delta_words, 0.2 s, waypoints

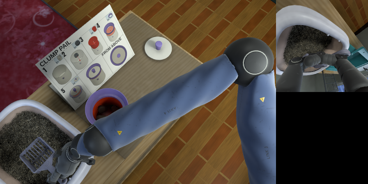R -295 981 124, -52 85 -13, -10 -21 -97, 0, tips 0 -2 164, 15 -25 119, -15 32 179. Base. Camera 1173, 0 92 40, 100 0 0

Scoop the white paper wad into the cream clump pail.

R left 9 up 11 away 13 tipnear 6 cw 4 tipright 5t500504498i500500500m500485496 B500500500
